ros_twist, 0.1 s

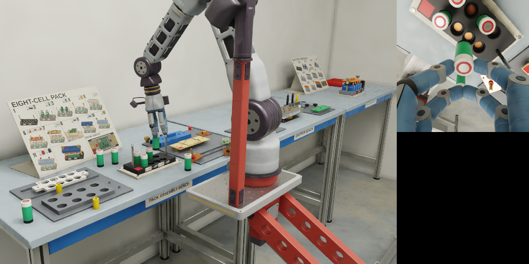R 658 42 1007, -14 -10 -99, 66 -75 -1, 19, tips 18 -16 146, 18 19 147, -18 5 142, -18 -5 142. Base. Camera -374 989 1430, 64 -72 -29, -74 -67 1

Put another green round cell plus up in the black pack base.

twist: {linear: {x: 0.011, y: -0.017, z: -0.106}, angular: {x: 0.00, y: 0.00, z: 0.00}}
gripper: {position: 0.004}
thumb: {thumb_x: 0.000, thumb_y: 0.000, thumb_z: 0.000}
index: {index_x: 0.000, index_y: 0.000, index_z: 0.000}
middle: {middle_x: 0.000, middle_y: 0.000, middle_z: 0.000}
ring: {ring_x: 0.000, ring_y: 0.000, ring_z: 0.000}
cmd_vel: {linear: {x: 0.000, y: 0.000}, angular: {z: 0.00}}
